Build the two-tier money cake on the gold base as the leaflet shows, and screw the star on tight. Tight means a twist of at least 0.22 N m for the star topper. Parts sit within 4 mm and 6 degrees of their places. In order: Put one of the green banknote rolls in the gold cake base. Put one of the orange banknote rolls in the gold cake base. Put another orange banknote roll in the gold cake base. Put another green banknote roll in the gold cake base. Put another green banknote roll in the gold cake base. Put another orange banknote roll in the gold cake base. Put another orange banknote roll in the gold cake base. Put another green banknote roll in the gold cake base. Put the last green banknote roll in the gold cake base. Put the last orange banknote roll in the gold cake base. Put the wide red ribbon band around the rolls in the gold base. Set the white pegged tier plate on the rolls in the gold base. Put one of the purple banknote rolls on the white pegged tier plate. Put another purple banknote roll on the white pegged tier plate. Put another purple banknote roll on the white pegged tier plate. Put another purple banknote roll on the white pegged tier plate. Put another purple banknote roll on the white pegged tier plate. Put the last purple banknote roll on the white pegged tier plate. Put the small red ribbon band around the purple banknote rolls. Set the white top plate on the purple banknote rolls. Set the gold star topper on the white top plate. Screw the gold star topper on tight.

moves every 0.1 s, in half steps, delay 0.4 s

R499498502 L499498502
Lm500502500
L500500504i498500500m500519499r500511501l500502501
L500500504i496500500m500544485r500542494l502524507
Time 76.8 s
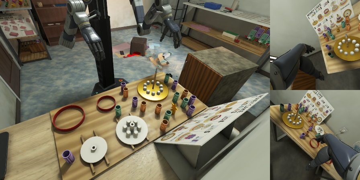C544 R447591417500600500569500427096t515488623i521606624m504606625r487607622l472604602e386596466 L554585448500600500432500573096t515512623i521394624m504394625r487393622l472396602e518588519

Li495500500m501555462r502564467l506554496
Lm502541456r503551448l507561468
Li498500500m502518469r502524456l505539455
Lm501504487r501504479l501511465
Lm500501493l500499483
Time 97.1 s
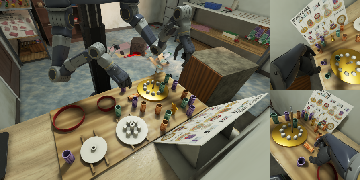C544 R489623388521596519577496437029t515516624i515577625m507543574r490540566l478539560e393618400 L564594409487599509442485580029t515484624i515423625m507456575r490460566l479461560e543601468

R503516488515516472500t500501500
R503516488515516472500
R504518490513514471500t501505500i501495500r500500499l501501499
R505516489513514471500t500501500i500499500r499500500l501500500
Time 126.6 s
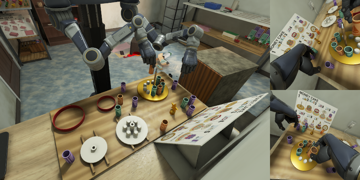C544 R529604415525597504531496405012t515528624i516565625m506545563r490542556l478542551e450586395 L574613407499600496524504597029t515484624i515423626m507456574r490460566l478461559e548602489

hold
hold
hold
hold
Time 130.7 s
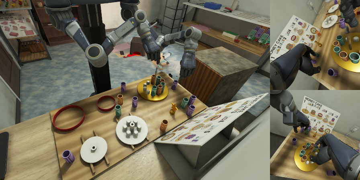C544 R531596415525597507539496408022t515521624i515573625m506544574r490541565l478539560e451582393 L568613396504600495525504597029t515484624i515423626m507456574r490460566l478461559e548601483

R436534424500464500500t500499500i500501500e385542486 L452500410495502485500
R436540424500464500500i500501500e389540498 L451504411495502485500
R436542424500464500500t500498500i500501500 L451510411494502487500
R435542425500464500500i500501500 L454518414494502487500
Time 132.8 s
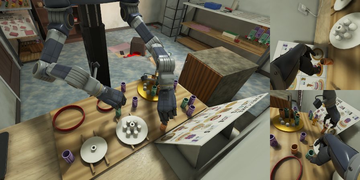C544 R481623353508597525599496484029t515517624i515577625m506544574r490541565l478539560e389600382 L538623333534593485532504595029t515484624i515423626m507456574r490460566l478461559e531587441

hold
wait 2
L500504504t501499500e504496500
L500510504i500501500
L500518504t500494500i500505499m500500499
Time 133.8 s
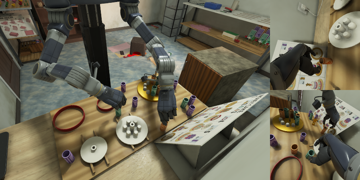C544 R481623353508597525599496484029t515517624i515577625m506544574r490541565l478539560e389600382 L539624334534593485532504595028t515483624i515424626m507456574r490460566l478461559e532587442

L500512504t500494499i500506499m500500499r500500499l500500499
L501506503t499498501i499502501m500500502r500500501l500500501
L501502503i499503500l500500501
Lt500498501i500503501
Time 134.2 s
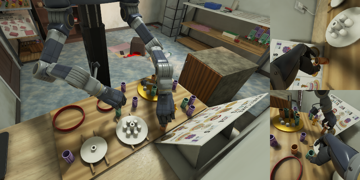C544 R481623353508597525599496484029t515517624i515577625m506544574r490541565l478539560e389600382 L538631334534593485533504595018t516477624i516430625m506457573r490460565l479461558e531590443

Lt500495500i500506500
Lt500497500i500501500
Lt501494498i501506498m500500499
L501488503t501489497i502511497m500500497r500500497l500500498
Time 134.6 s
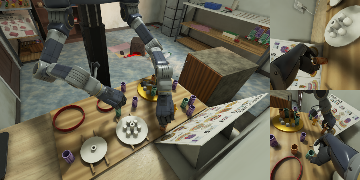C544 R481623353508597525599496484029t515517624i515577625m506544574r490541565l478539560e389600382 L538632334534593485532504595015t515475624i515432626m506457574r490460566l479461559e531591443

L499474506t501485495i502515495l501500497
L496456518497494501500t501486496m500500497r500500497
L491446534500490500500i502514496m500500497r500500497l501499497
L487450560500484500500t501486496m500500497r500500497
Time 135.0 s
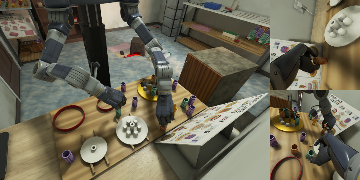C544 R481623353508597525599496484029t515517624i515577625m506544574r490541565l478539560e389600382 L538632334534593485532504595013t515473625i515433626m506457574r490460566l479461560e531591443

L481456582500478500500m500500497r500500497l500500498
L478460594502474501500m500500497r500500497l500500498e520528545
L477462599502472501500e515524540
L476464600503470499500m500500497r500499497l500499498
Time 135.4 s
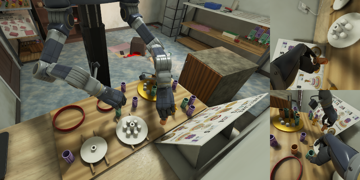C544 R481623353508597525599496484029t515517624i515577625m506544574r490541565l478539560e389600382 L537623339535593486528504596011t515472624i516435625m506456570r490460562l479460556e533591446

L476466600503470499500
L475472599503472499500m500500497l500499498
L476482600502472501500
L477494599502472501500t502487497m500499498r499499499l500499499e493524526
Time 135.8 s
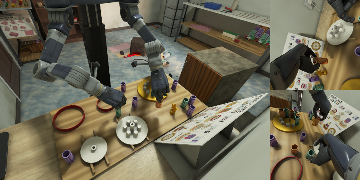C544 R481623353508597525599496484029t515517624i515577625m506544574r490541565l478539560e389600382 L532614359537593492508505600011t515471624i516435625m506456567r490460559l479460553e538598456

L480504591503472499500e493522524
L483506570503480499500
L489506545503488499500m500499500r500498499
L494504522503494499500
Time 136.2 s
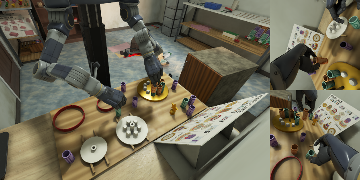C544 R481623353508597525599496484029t515517624i515577625m506544574r490541565l478539560e389600382 L527609378537593499490505599011t515471624i516435625m506456564r490459557l478459551e537604463

hold
hold
hold
hold
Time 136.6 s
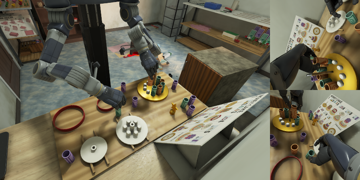C544 R481623353508597525599496484029t515517624i515577625m506544574r490541565l478539560e389600382 L524610394537593505474505597012t516472624i516435625m506455563r490458556l478458551e535608468

R501504503 L498506503
R499510502 L498516503
R499520502t500505500i500495500l501500499 L498532503
R500526500t500503500i500497500l501500500 L499544502
R500528500t500504500i500497500 L499552502
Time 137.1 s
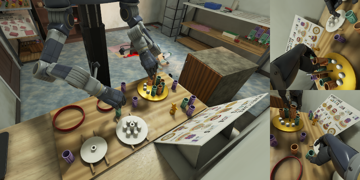C544 R481623353508597525599496484029t515517624i515577625m506544574r490541565l478539560e389600382 L524610394537593506474504597012t516472624i516435625m506455563r490457556l478458551e535608467

R499528502t501508499i501493499m500500498r500500498l500500498 L499552502
R499520502t500501500i500498500m500500501r500500501l500499500 L501544503e491516527
R499512502t500505499i500494499m500500499r500500499l500500499 L499534502t501490497i501511497
R501506503t499502501i499497501m500500501r500500502l500500501 L499524502t500496499i500504499
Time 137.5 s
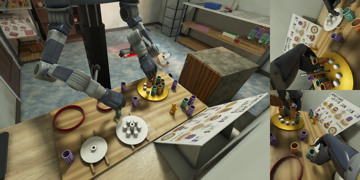C544 R481627353508597525599496484024t515520624i515574625m506544574r490541565l479539559e389602383 L523617394537593506474504597012t516472624i516435625m506455563r490457556l478458551e533612471

R501504503 L499516502t500501500i500499500
Rt500502501i500497501 Lt500502500i500498500
Rt500504500i500493500 Lt500503500i500497500
Rt500502500i500496499 Lt500504500i500496500
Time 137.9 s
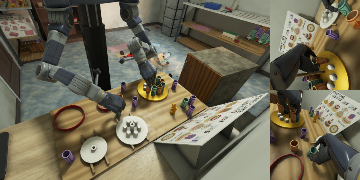C544 R481632353508597525599496484018t515524624i516570625m506543574r490541565l479539559e390603385 L523627394537593506474504597012t516472624i516435625m506455563r490457556l478458551e530616477

R499496502t501507498i501492497m500500499r500500499l500500499 Lt500504500i500495500m500501505r500502504l500502504
R499486502t501513497i502487496m500500497r500500497l501500497 L501498503i500497500m500502507l500501503
R501474503t501516496i502486496 L501496503m500502507r500502507l501502506
R509456512500498500500m500500497r500500497 L502486501499498502500m500500506r500500504
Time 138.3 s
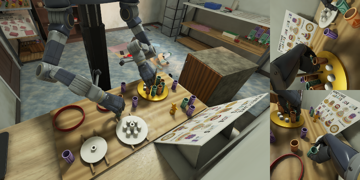C544 R481632353508597525599496484015t515526625i515567626m507543574r490541566l478539559e390604385 L523629394537593506474504597016t515475624i515432625m506455563r490457556l478458551e530617478

R519442526t501516496i502486496m500500497r500500497l501500498e508474479 L505474499t500501500i500499500m500500504r500500502l500500503
R536440545t501515496m500500497l501500498 L523456493498494508500m500500503r500500502l500500502
R549446562500498500500m500500497r500500497l500500498 L542442486496490514500t500502500i500499500r500500502
R557456575500496500500m500500497r500500497l500500498 L560440475493488519500m500500501
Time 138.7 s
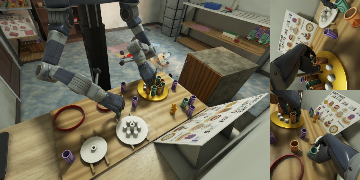C544 R481630353508597525599496484013t515527624i515564625m507544571r490540564l479539557e390603384 L523629394537593506474504597021t515478624i515428625m506457569r490459560l478460555e530617479

R563464578500496500500 L573444469491484523500t500502500i500499500r500500502l501500501
R565476582502496501500m500500497r500501497l500501498e545486488 L580462469489482526500
R564486584e547488491 L583486468489482526500t500502500i500498500r500501501
R566490585501496498500e553492497 L585508468487480525500
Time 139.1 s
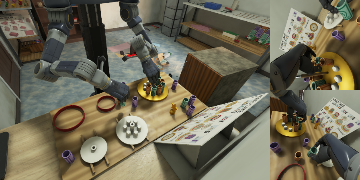C544 R488618362508597525599496486012t515528624i515564625m507544568r490540561l479539555e393599380 L528620392531595506470504595022t515479624i515427625m506457573r490459564l478461558e533613474

R566492585m500501498r500501499l500501499e558492500 L586522466484480526500t500502500i500498500
R563492581498496499500e560490501 L586530466484480526500
R556492574e557488502 L586530466483480525500t500502500i499498500
R541494556r499501499l500501499 L583528468482480522500t500501500
